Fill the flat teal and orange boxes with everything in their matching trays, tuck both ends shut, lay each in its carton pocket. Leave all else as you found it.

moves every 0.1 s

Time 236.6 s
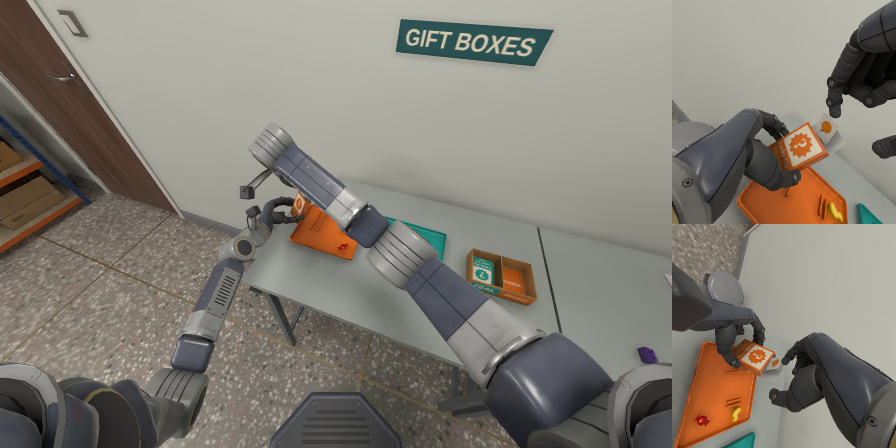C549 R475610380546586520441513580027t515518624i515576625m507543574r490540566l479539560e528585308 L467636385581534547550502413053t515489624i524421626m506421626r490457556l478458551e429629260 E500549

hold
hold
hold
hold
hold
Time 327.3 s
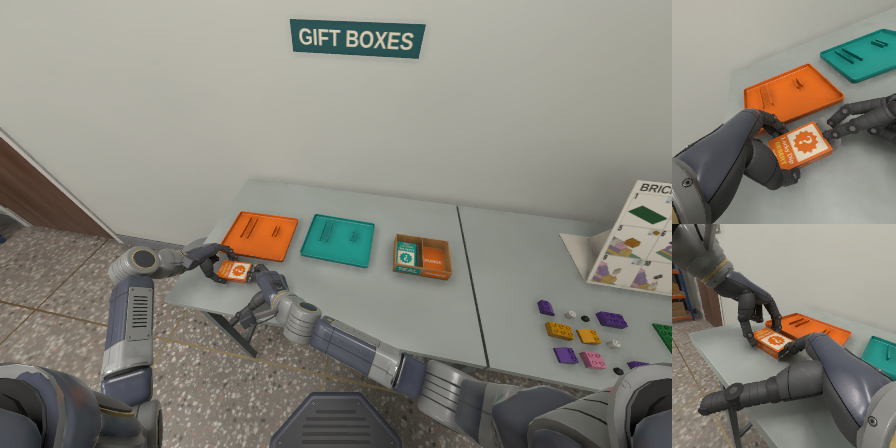C549 R442659325440579511477469592096t586477592i522606624m503609626r490538559l479538554e551631263 L419656342534594496485502401053t515487624i523419626m506419625r490457556l478458550e417627247 E500549

R498497499500498502500i497510496m508503497
R497497500500498502500m508500497
R497498500499498503500i496501499m507497499
R497498500499498504500i496492503m504495501
R497498500i496492503m501496503e501498506
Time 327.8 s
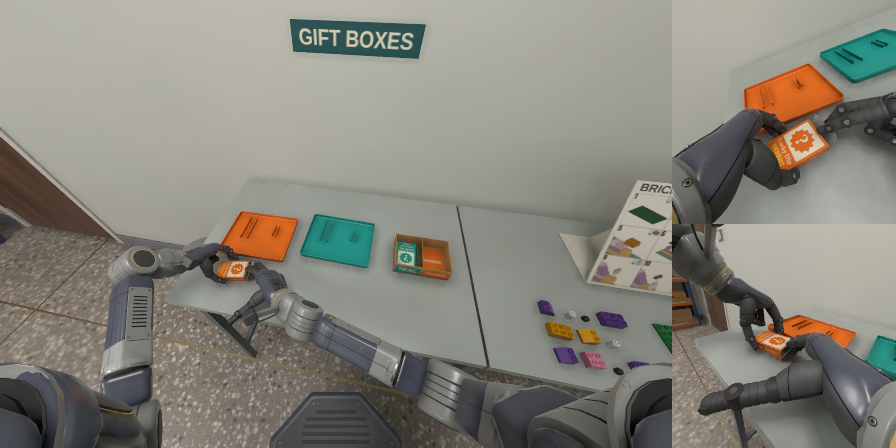C549 R440658326436576509476469592096t586477592i521611622m506603624r490538559l479538554e551631263 L419656342534594496485501401053t515487624i524418626m506419625r490457556l478458550e417627247 E500549

R497499499500500500500m499496504
R500497497501505497500m498499503
R504494494501510495500m498505501
R511491493501514494500i498498501m498512498
R516490493501515494500i498497501m498512496
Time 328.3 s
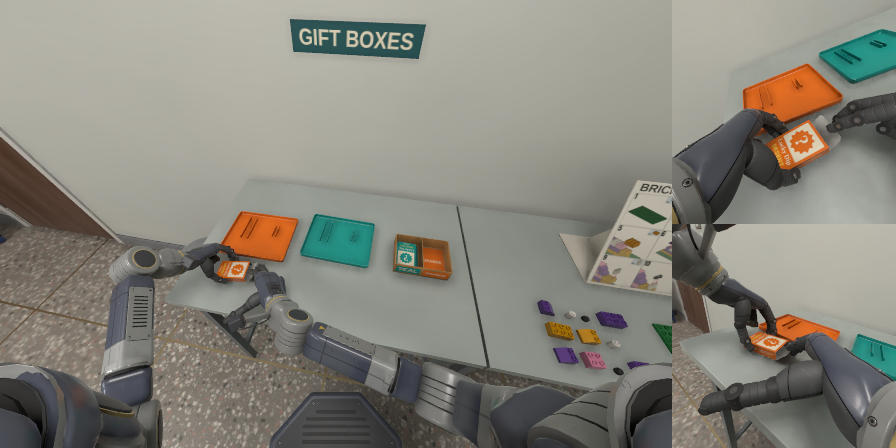C549 R443655324444580520489469595096t586477592i517607623m503608627r490538559l479538554e549631263 L419656342535594496485501401053t515487624i524419626m506419625r490457556l478458550e417627247 E500549

R515494494501512496500m500508496 Lt500490499i499508499
R510498496501507499500m501499499
R505499499500503500500m502495501
R502499499m501495501
Rm501497501
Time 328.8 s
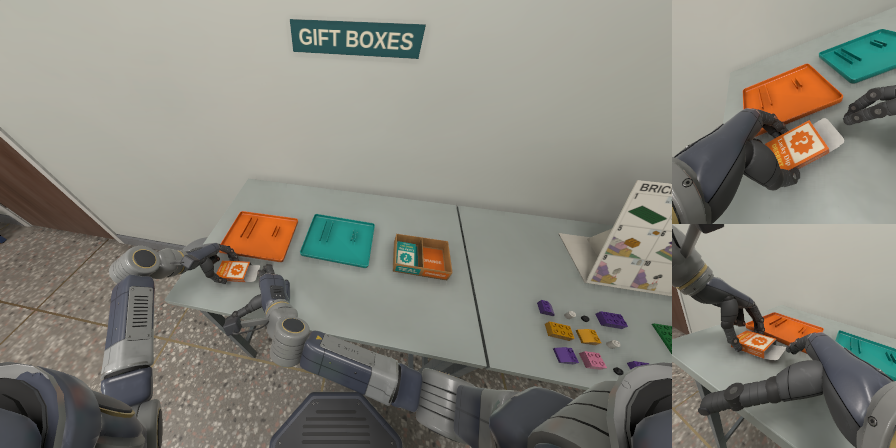C549 R447654323448581525497469595096t586477592i516604624m504608625r490538559l479538554e549632260 L419656342534594496485501401053t515487624i524419625m506419625r490457556l478458550e417627247 E500549

hold
hold
Rm500499500
hold
hold
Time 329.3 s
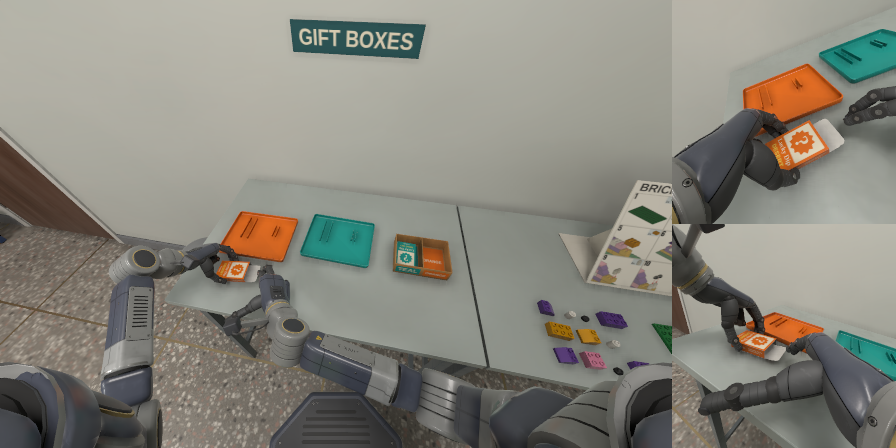C549 R447655323448581525497469595096t586477592i516604624m504607625r490538559l479538554e549632260 L419656342534594496485501401053t515487624i524419625m506419625r490457556l478458550e417627247 E500549

hold
hold
hold
hold
hold
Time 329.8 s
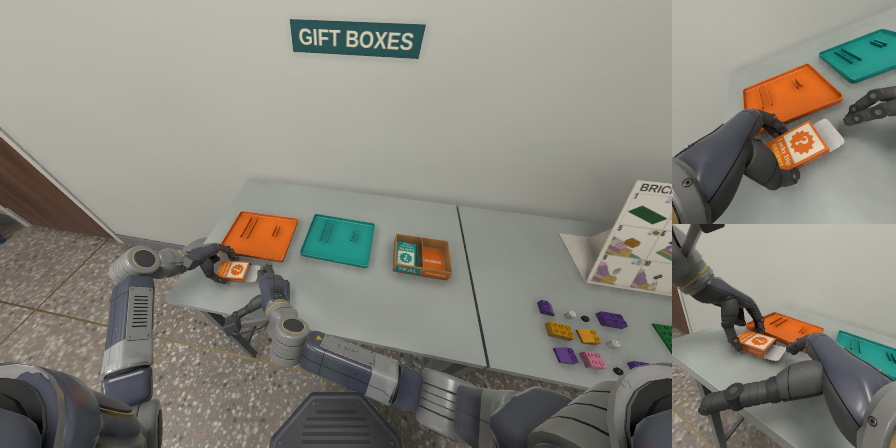C549 R447655323448581525497469595096t586477592i516604624m504607625r490538559l479538554e549632260 L419656342534594496485501401053t515487624i524419625m506419625r490457556l478458550e417627247 E500549

hold
hold
hold
hold
hold
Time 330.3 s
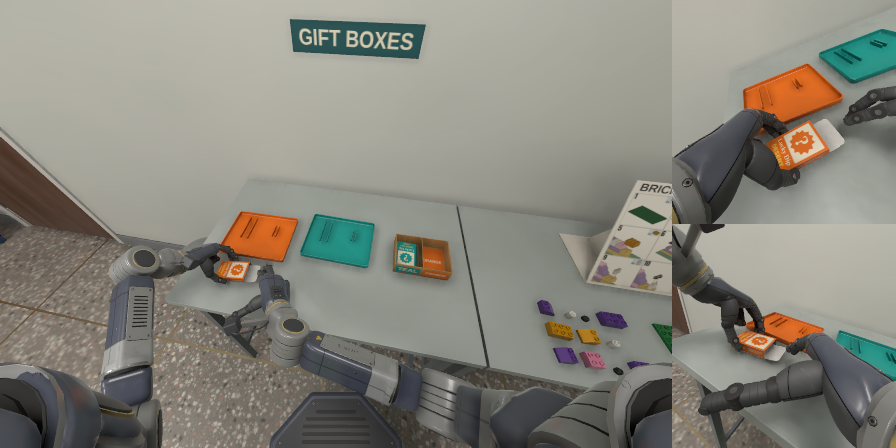C549 R447655323448581525497469595096t586477592i516604624m504607625r490538559l479538554e549632260 L419656342534594496485501401053t515487624i524419625m506419625r490457556l478458550e417627247 E500549

hold
hold
hold
hold
hold
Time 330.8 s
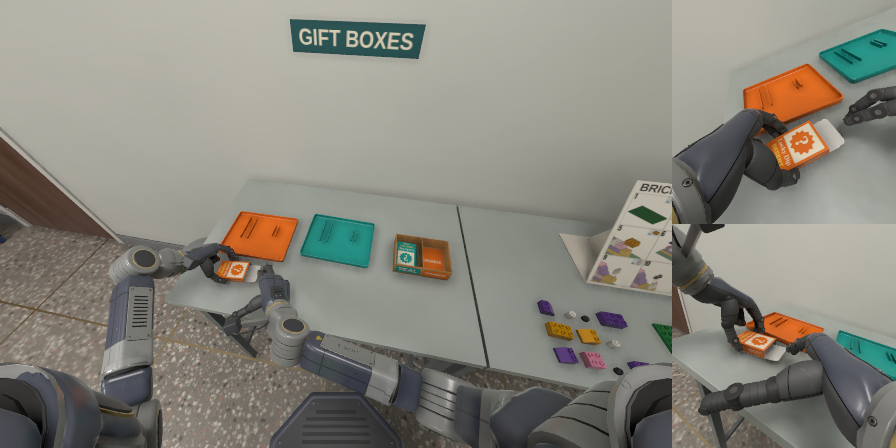C549 R447655323448581525497469595096t586477592i516604624m504607625r490538559l479538554e549632260 L419656342534594496485501401053t515487624i524419625m506419625r490457556l478458550e417627247 E500549

hold
hold
hold
hold
Lt502489499m501503499
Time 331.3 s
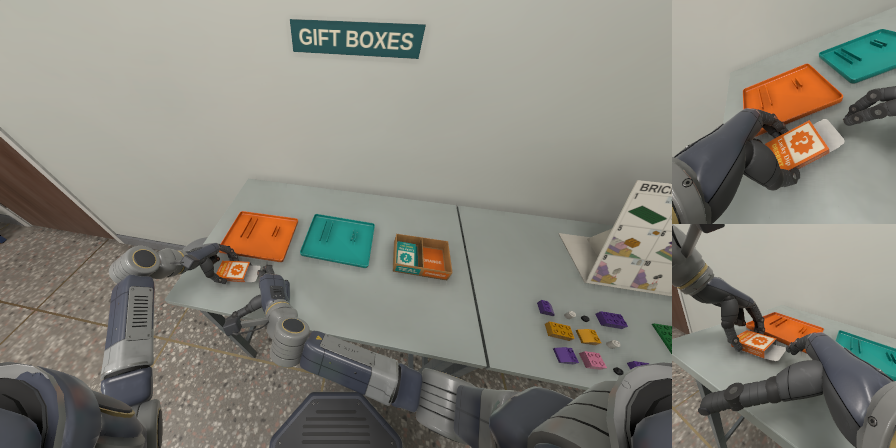C549 R447655323448581525497469595096t586477592i516604624m504607625r490538559l479538554e549632260 L419656342534594496485501401053t515487624i524419625m506419625r490457556l478458550e417627247 E500549

hold
hold
hold
R503501500500501500500 L502499499500500502500
R504503500500502500500 L502499499500500505500
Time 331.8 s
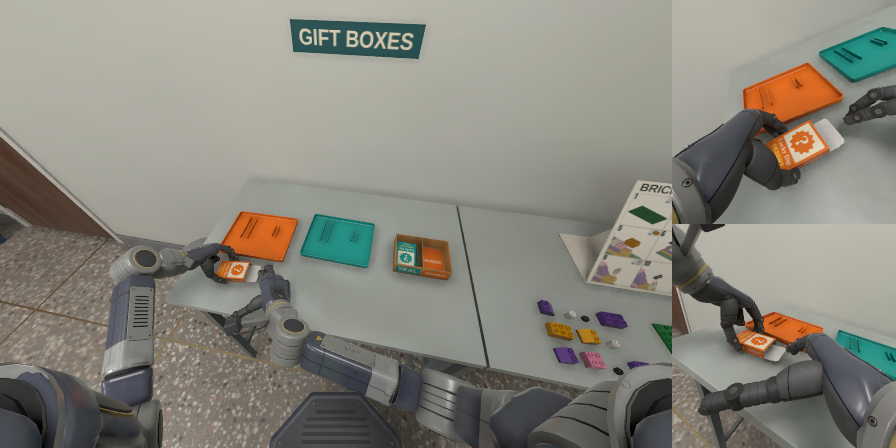C549 R447655323448582525498469595096t586477592i516604624m504607625r490538559l479538554e549632260 L420656342533594496485501401053t515487624i524419625m507419625r490457556l478458550e418627247 E500549

R505504501500503499500 L503500499500500506500
R505504501 L503500499500500506500
R505503501500502499500 L502500499500500504500
R505503500500503499500
R503502500
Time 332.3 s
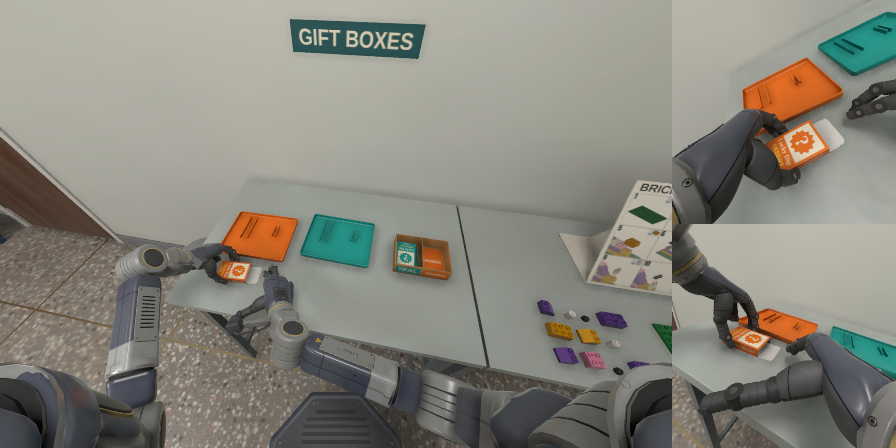C549 R449657324451582528502469595096t586477592i516604624m504607625r490538559l479538554e549632260 L420657342526597496485500401053t515487624i524419625m507419625r490457556l478458550e418628247 E500549

hold
hold
R501499499
L500499499500500499500
R498502499 L498498499499500492500
R494504499500499500500 L496496500498500486500
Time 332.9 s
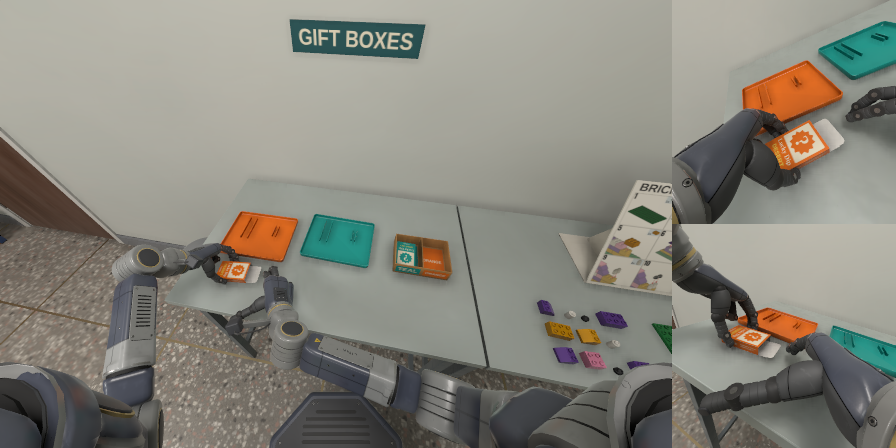C549 R448658324451583528502469595096t586477592i516604624m504607625r490538559l479538554e548632260 L419656342534594495485500401053t515487624i524419625m507419625r490457556l478458550e417627247 E500549

R494504499 L496496500499500484500
R495503499 L497497500499500486500
R494502500 L498497499499500492500
R492502500
R492500500 L501499499500500501500
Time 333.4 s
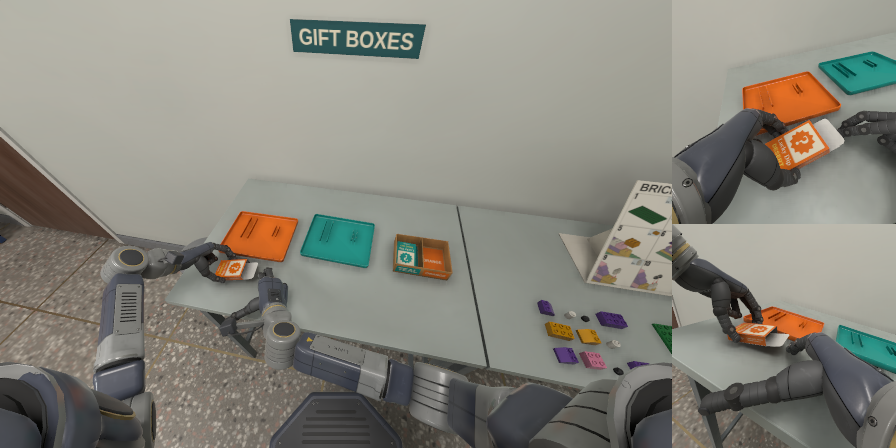C549 R444660324450583527501469595096t586477592i516604624m504607625r490538559l479538554e546631263 L419655342548587493485501401053t515487624i524419625m507419625r490457556l478458550e414626250 E500549

R492498500 L502500499501500503500
R493498500 L503500499501500505500
R494498500 L504500499501500508500
R496500500 L504501499501500510500e502501495
R496500499 L504501499501500511500
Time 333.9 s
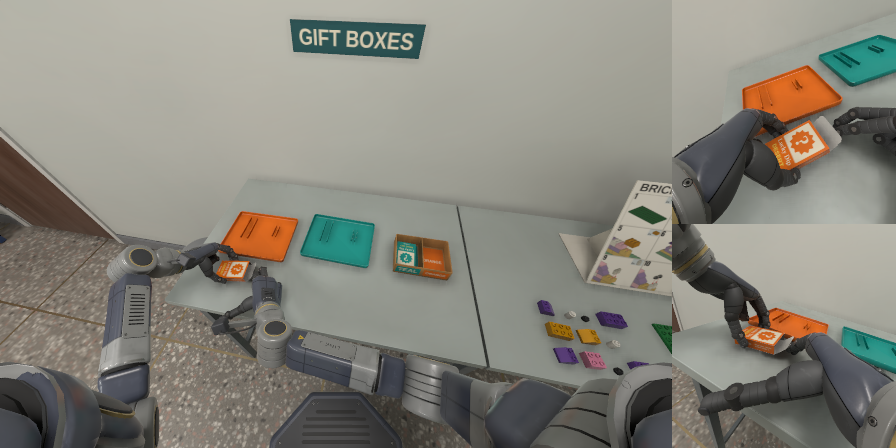C549 R441660325450583527501469595096t586477592i516604624m504607625r490538559l479538554e543629266 L419656342536593495485500401053t515487624i524419625m507419625r490457556l478458550e416627248 E500549

R497499499 L504501499501500511500
R499499500 L504501498501500509500
R498497500 L502500499501500505500
R496494499
R494495499 L501499499
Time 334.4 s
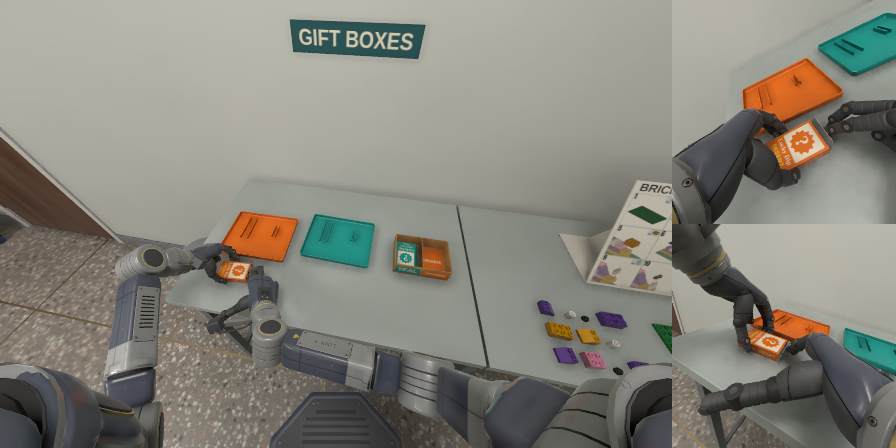C549 R438658325450583527501469595096t586477592i516604624m504607625r490538559l479538554e541628268 L420657342526596496485500401053t515487624i524419625m507419625r490457556l478458550e418628247 E500549

R493497500
R494500500
R496501500
R497501499
R499501499i501500500
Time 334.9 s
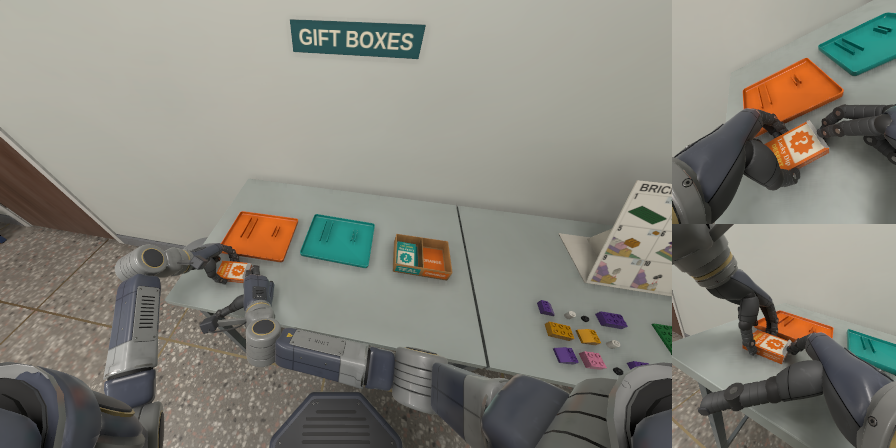C549 R436659325450582528502469595096t586477592i515605624m503607625r490538559l479538554e538627269 L420657342526596496485500401053t515487624i523419625m507419625r490457556l478458550e418628247 E500549

R503499499500501497500
R507497498500502493500 L502499499500500500500
R510496498500502491500
R513497497500502491500
R514497497499502492500
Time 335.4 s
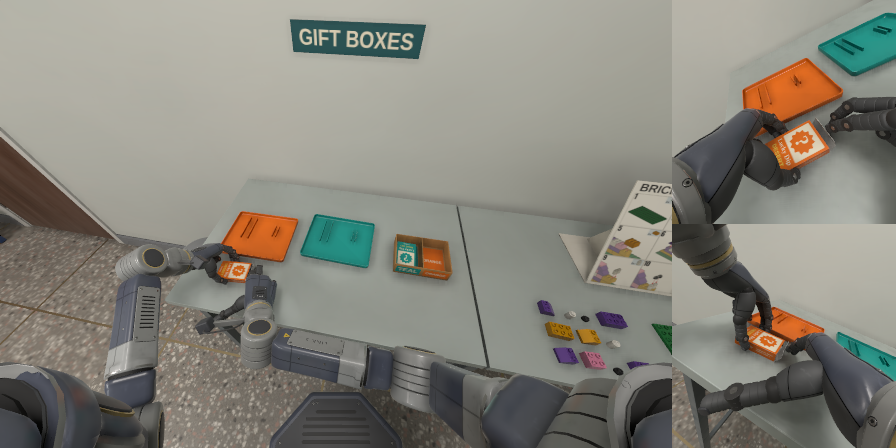C549 R441658325463588529501469595096t586477592i517604624m504607625r490538559l479538554e537627270 L420657342526596496485500401053t515487624i524419625m507419625r490457556l478458550e418628247 E500549

R513498498498502493500
R509499499498502495500
hold
R501499499500500499500
R501499499
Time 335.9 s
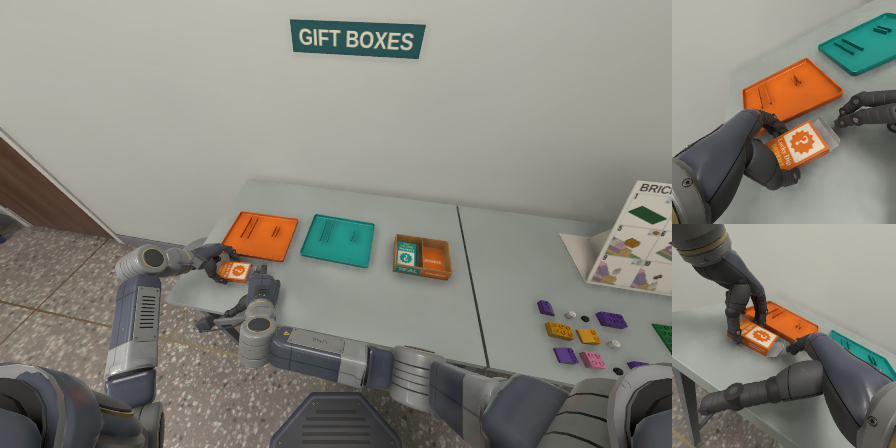C549 R444658324469591528501471596096t586477592i517604624m504607625r490538559l479538554e537627270 L420657342526596496485500401053t515487624i524419625m507419625r490457556l478458550e418628247 E500549

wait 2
R500499499
R498500499
R497501500
R497501500
R497501500
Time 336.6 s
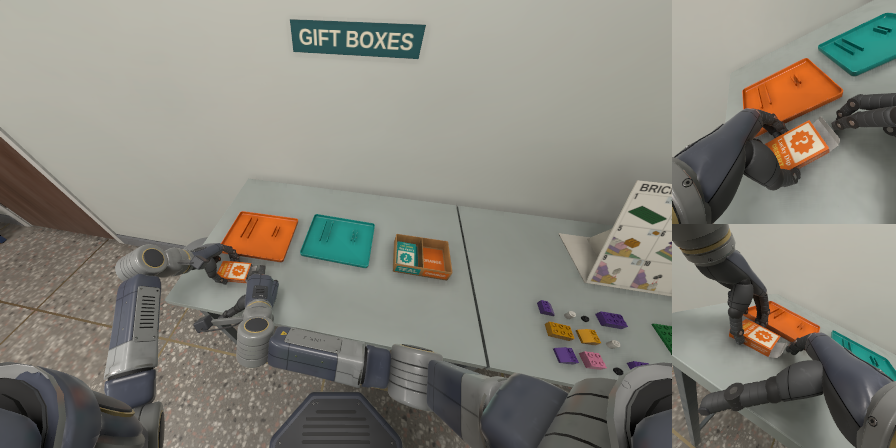C549 R443658325469591528501471596096t586477592i517604624m504607625r490538559l479538554e536626271 L420657342526596496485500401053t515487624i524419625m507419625r490457556l478458550e418628247 E500549

R497501499
R498502499
R498502499
R498501500
R498501500
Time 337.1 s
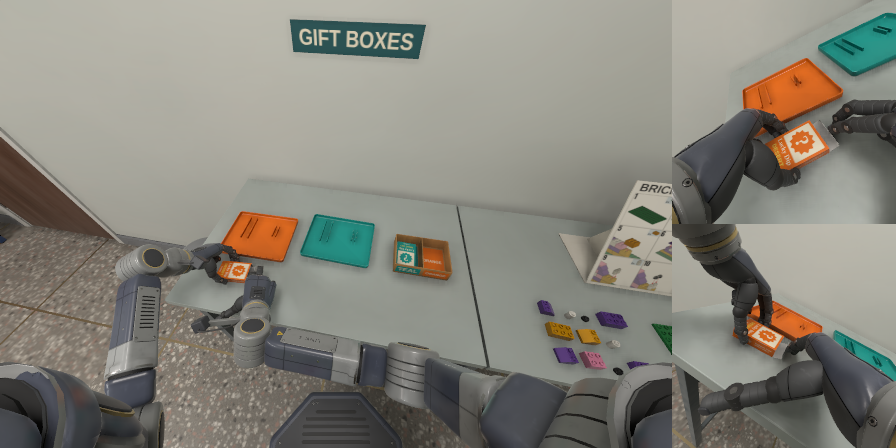C549 R441659325469591528501471596096t586477592i517604624m504607625r490538559l479538554e535626271 L420657342526596496485500401053t515487624i524419625m507419625r490457556l478458550e418628247 E500549

R498501499
R498501499
R499501499500500501500
R499502499500499502500
R500502500500498504500
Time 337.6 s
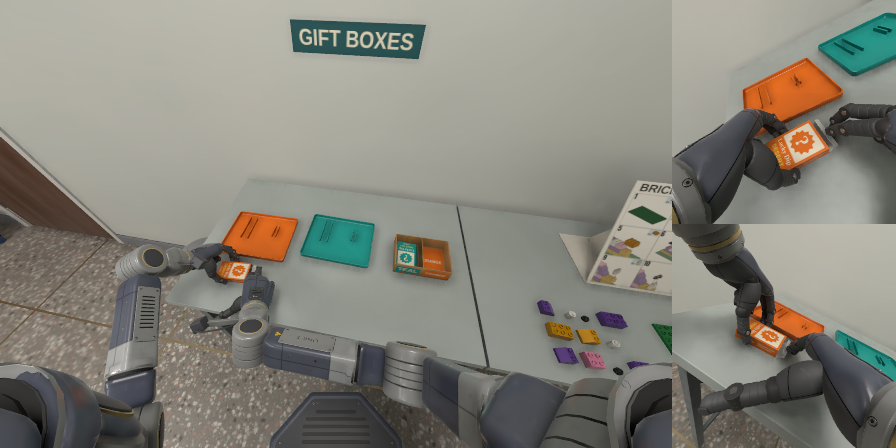C549 R439660325468590528501471596096t586477592i516605624m504607625r490538559l479538554e534625271 L420657342526596496485500401053t515487624i524419625m507419625r490457556l478458550e418628247 E500549

R501502500500497505500
R501500500500497504500
hold
R500500499
hold
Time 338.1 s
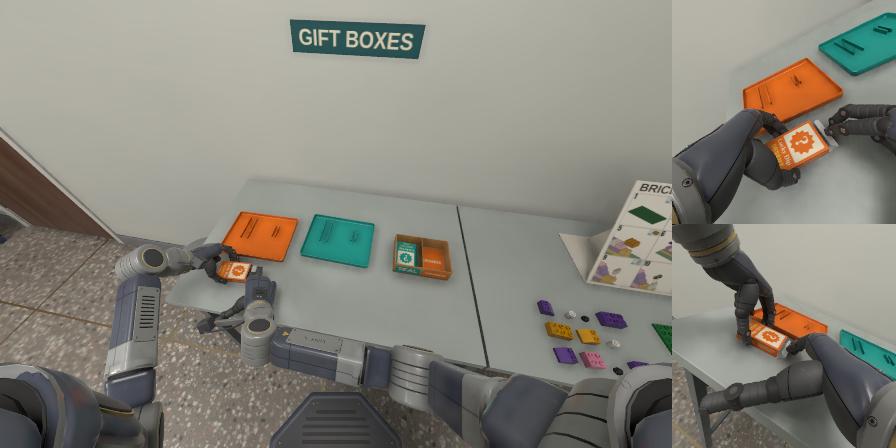C549 R439661325462589527500471596096t586477592i516605624m503607625r490538559l479538554e537627270 L420657342526596496485500401053t515487624i524419625m507419625r490457556l478458550e418628247 E500549

hold
R501500500500498501500 Lt503489499m499503500
R501500500501497503500
R501500499501497503500
R501500499501496503500
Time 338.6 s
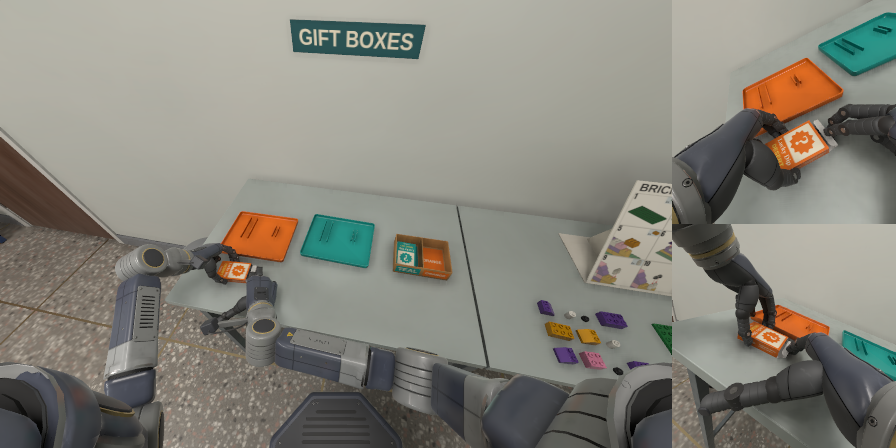C549 R439661325459587527498470595096t586477592i516605624m503607625r490538559l479538554e539627269 L420657342526596496485500401053t516487624i523419625m506420625r490457556l478458550e418628247 E500549

R502501500500496503500
R502501500500496503500
R502501500500496503500
R501500500500496502500
R502500501499495502500e507501501
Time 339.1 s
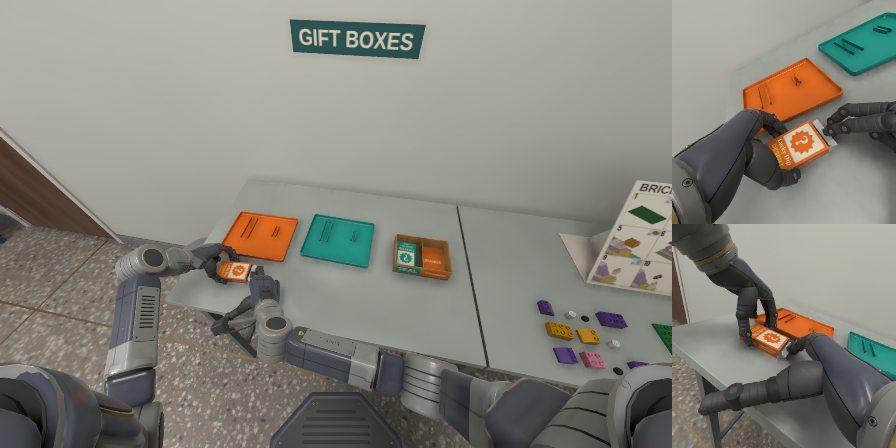C549 R440661325453585525493469595096t586477592i516605624m503607625r490538559l479538554e543629267 L420657342526596496485500401053t516487624i523419625m506420625r490457556l478458550e418628247 E500549

R502500500499495502500
R502500500499495502500 Lt501489499
R502499500500495502500m501499500
R502499501500495502500m502499500
R502500501499495502500
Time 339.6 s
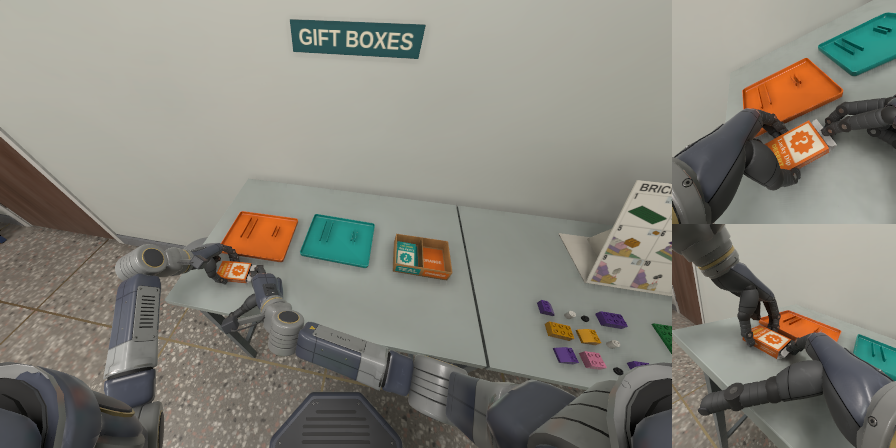C549 R440660326447583520485469594096t586477592i516605624m504606625r490538559l479538554e546630266 L420657342526596496485500401053t515487624i523419625m506420625r490457556l478458550e418628247 E500549

R502500500499495502500m502499501
R502500500499495501500m501500501
Rm500500501
R501500500500498500500
Rm499501499
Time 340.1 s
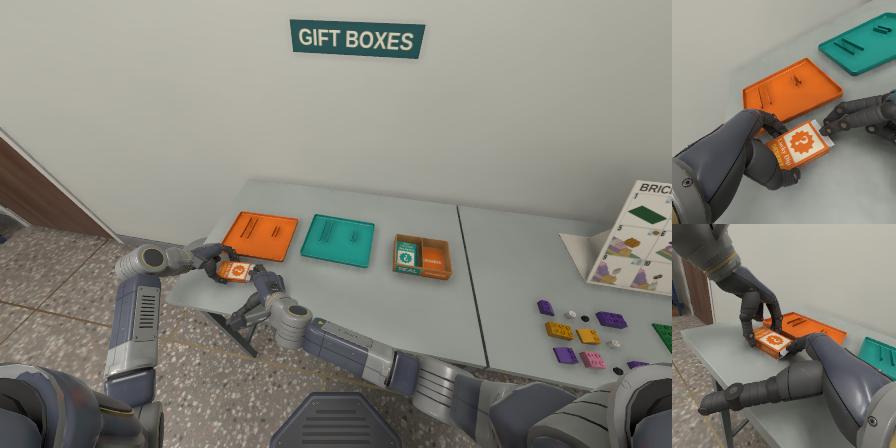C549 R441660326445582516480468593096t586477592i517606624m504606626r490538559l479538554e549630265 L420657342526596496485500401053t515487624i523419625m506420625r490457556l478458550e418628247 E500549

Rm499502498
Rm499503498
Rm500501499
Rm500500501
Rm501499501
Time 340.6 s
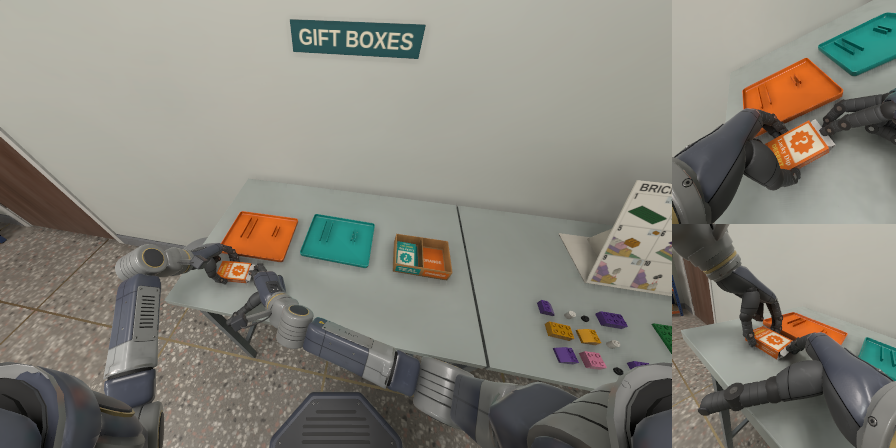C549 R441660326445582516480469593096t586477592i517606624m503608624r490538559l479538554e549630265 L420657342526596496485500401053t515487624i523419625m506420625r490457556l478458550e418628247 E500549

Rm501499501
R501500500499499500500m501498501
R501500500499497501500m502497501
R501500500499495502500
R502500501499494502500m502498500
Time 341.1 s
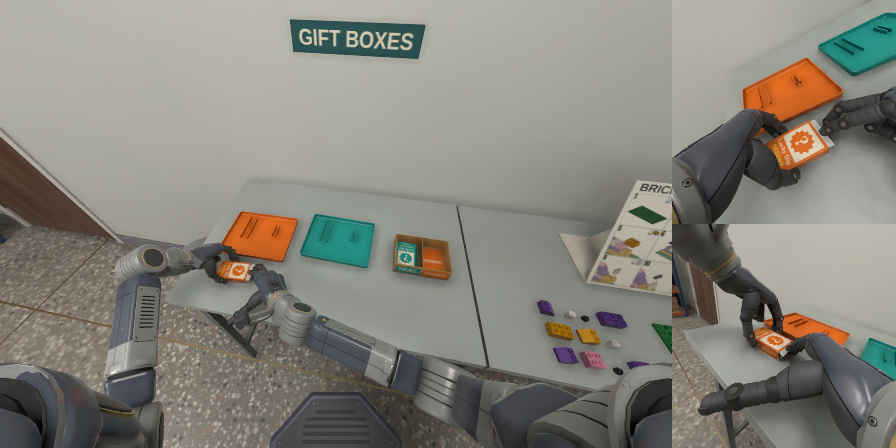C549 R441660326443581513477469592096t586477592i517605624m504605626r490538559l479538554e550630265 L420657342526596496485500401053t515487624i523419625m506420625r490457556l478458550e418628247 E500549

R501499501499494502500m501500499
R501499501499495502500m500502499
R501499501499496502500m499504498
R500499500499497502500m498506498
R499498500m498506499 Lt500489499
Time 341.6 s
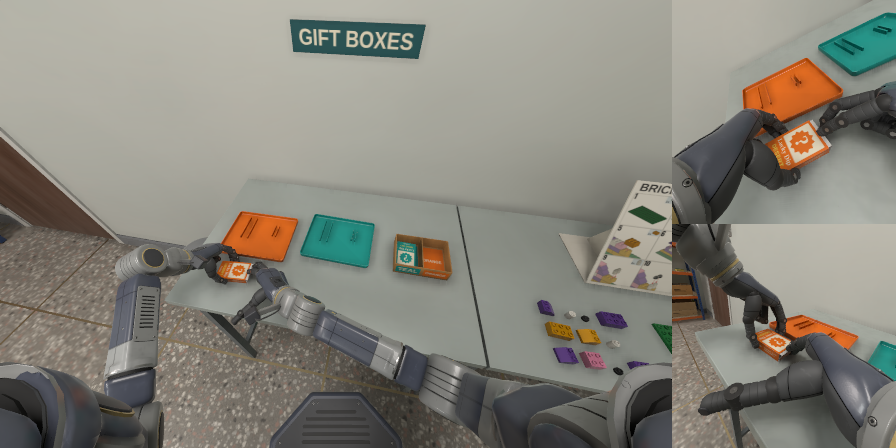C549 R441659327439579507470469590096t586477592i517606624m504607624r490538559l479538554e552630266 L420657342526596496485500401053t515487624i523419625m506420625r490457556l478458550e418628247 E500549

R498498500499499502500
R498498500499499503500m501501502
R497498500499499504500m502497503
R497498499499499503500m503495502
R497499499m504493501
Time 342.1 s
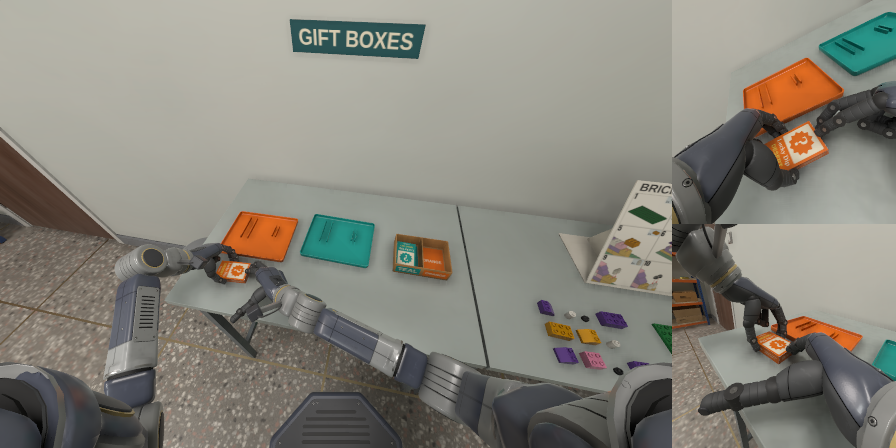C549 R440658327435576505471469591096t586477592i517604624m503607626r490538559l479538554e552630266 L419657342526596496485500401053t513487624i523419625m506419625r490457556l478458550e418628247 E500549

R498497497500502499500m505494499
R501494495501507496500m505497498 Lt504489499
R506492493502512494500m504502497
R515490493502515494500m500504499
R517492494501513495500m498504501
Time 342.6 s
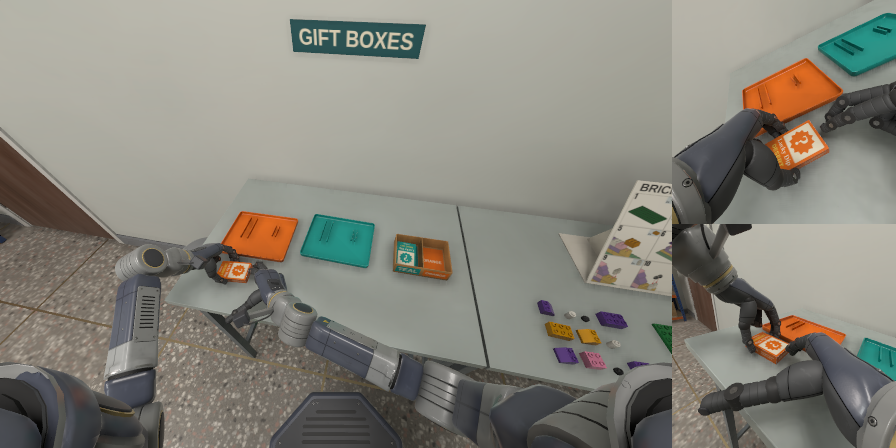C549 R443656325443580516483469594096t586477592i518605624m507603624r490538559l479538554e550631262 L420657342526596496485500401053t515487624i524419625m506419625r490457556l478458550e418628247 E500549

R513496496500509498500
R507498498500505500500m499502501
R503499499
hold
hold
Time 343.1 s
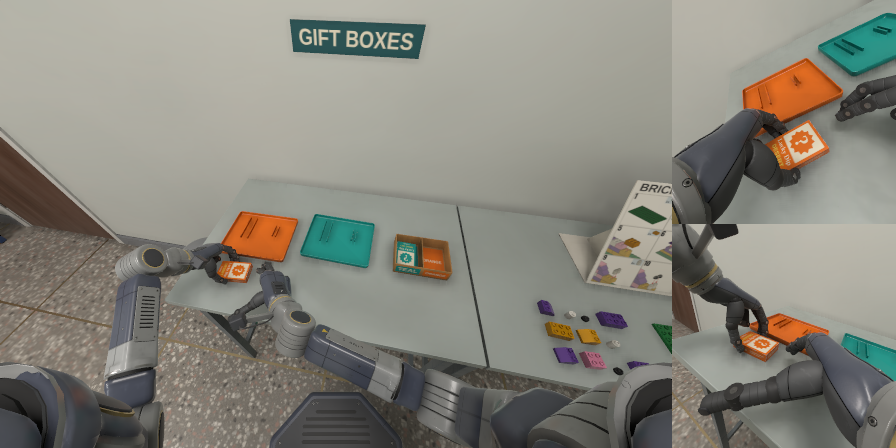C549 R446655325446581521491469595096t586477592i517605624m504607626r490538559l479538554e550632260 L420657342526596496485500401053t515487624i524419625m506419625r490457556l478458550e418628247 E500549

R512492511500501498500 L511485500501507503500
R524484523500502497500 L524471501501514506500
R538480527499502497500 L540467502501517508500
R549480525499503496500 L552471503502518508500e487491520
R556481521499503496500 L558475502503519508500e489490523
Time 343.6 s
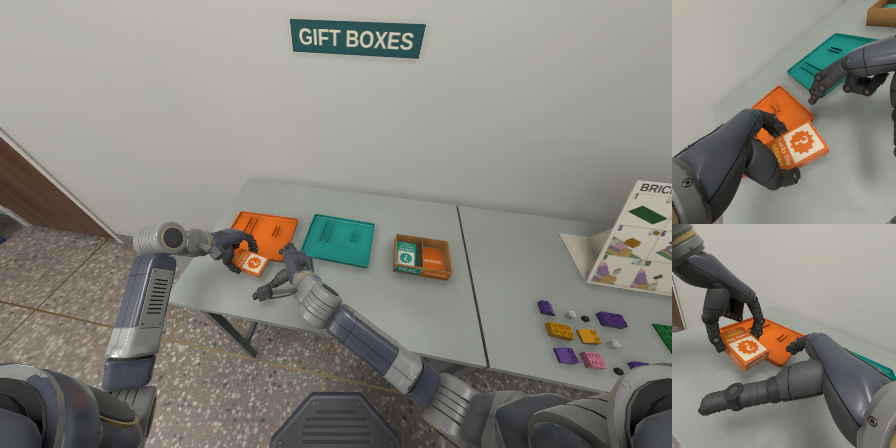C549 R465646337452585523494471595096t586477592i517605624m504607626r490538559l479538554e553632257 L438643344513599493459499409053t515487624i524419625m506419625r490457556l478458550e413624253 E500549

R557483517499503496500 L559478502503518507500e493490527
R558484515499503496500 L560482502503517506500e497489531
R559484514499503496500 L561484503504516506500e500488535
R560485512499503496500 L561485503505516506500e504487538
R560487510498502496500 L561486502505516505500e508485540
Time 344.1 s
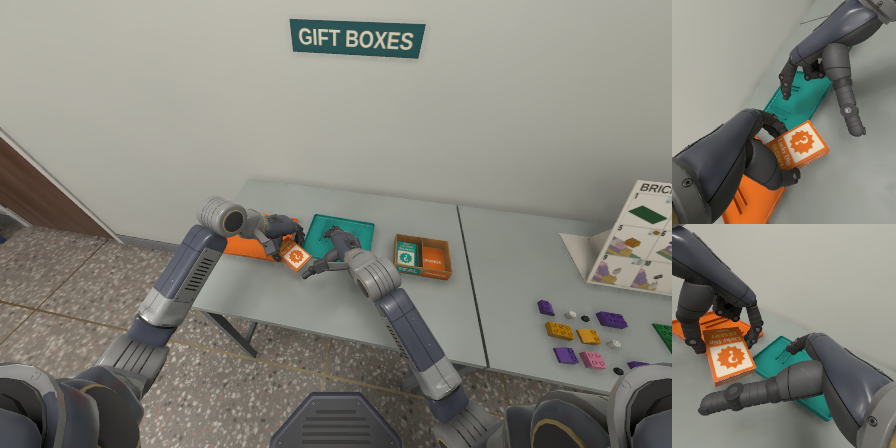C549 R497638345459588523497474596096t586477592i517605624m504607626r490538559l479538554e556634248 L470634346498600498432498426053t515487624i524419625m506419625r490457556l478458550e411618271 E500549

R560487508498502496500 L561488502505516504500e513483540
R560487507499503496500 L561489502505516504500
R560487506499503496500 L561490502505516504500
R561488505499502496500 L561491502506515504500
R561488504499502496500 L561492502506515504500
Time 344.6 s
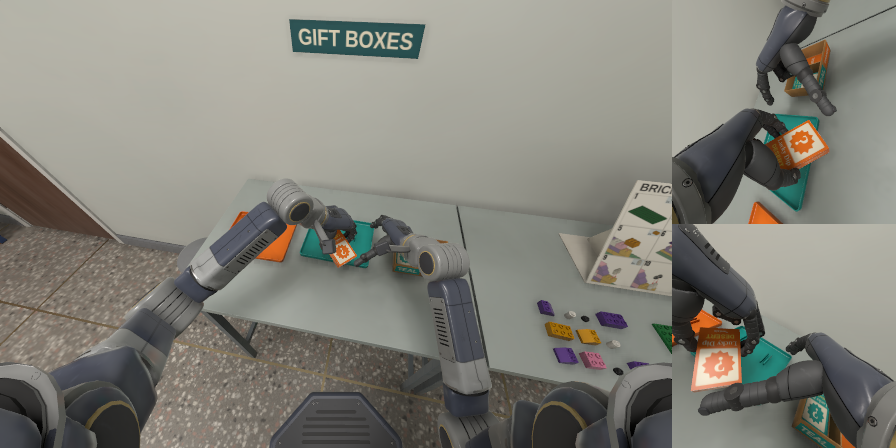C549 R530632349466591522499476597096t586477592i517605624m504607626r490538559l479538554e557634246 L503629348491599509414497449053t515487624i524419625m506419625r490457556l478458550e422608292 E500549

R561488503499503496500 L560492502506516503500e534479532
R560488501498503496500 L560493502507516502500e536478527
R560489500498503496500 L560495501507516502500e540479522
R560489498498503496500 L560496501507517502500e543480518
R561490496498503496500e521495515 L560497502508517502500e545481514
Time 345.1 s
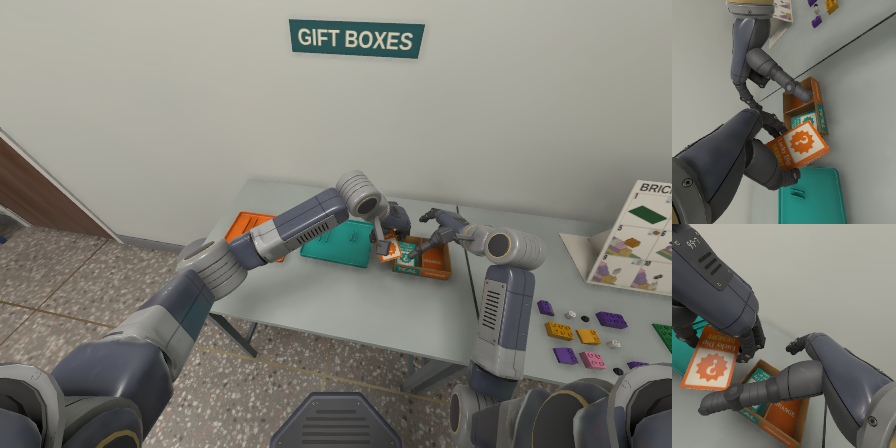C549 R563626349473594521503479598096t586477592i517605624m504607626r490538559l479538554e562632254 L536626350490597524403496478053t515487624i524419625m506419625r490457556l478458550e443596307 E500549

R560490494498503496500e523494513 L559499502508517501500e546482508
R559490491498503496500 L559501501508518500500t500489499e547484503
R558490486498503496500 L558505502509520500500e548485498
R554491481499503496500 L554509502509521499500e547487494
R541493477499503496500 L541514502509519499500
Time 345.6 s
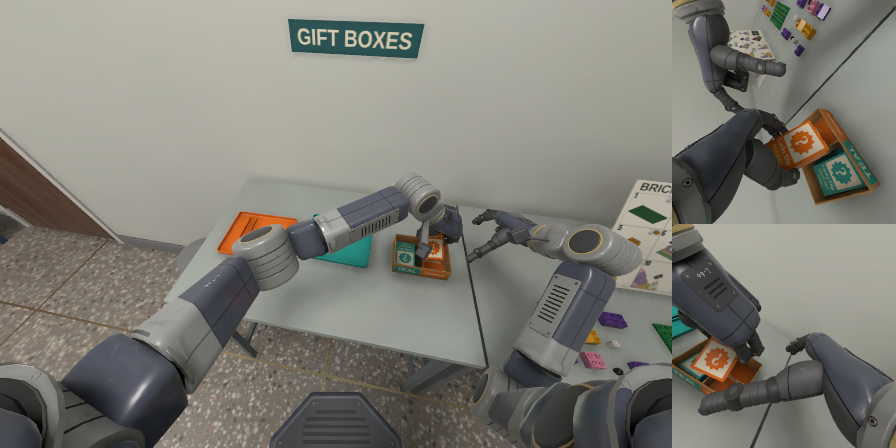C549 R594621342481596520507481598096t586477592i517605624m504607626r490538559l479538554e573629259 L568629352500592540401495513053t514487624i524419625m506419625r490457556l478458550e469587308 E500549

R526495477499503497500 L525517501508515498500
R511497485499501498500 L509512500505509498500
hold
hold
hold
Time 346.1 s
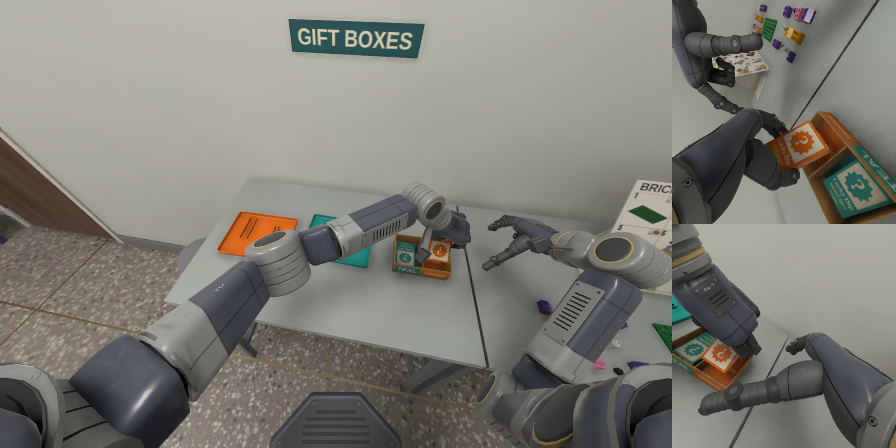C549 R600621337484597519508482598096t586477592i517605624m504607626r490538559l479538554e575629258 L573633352506589545403495523053t514487624i524419625m506419625r490457556l478458550e475588305 E500549

hold
L499499499
hold
R498499499
hold
hold
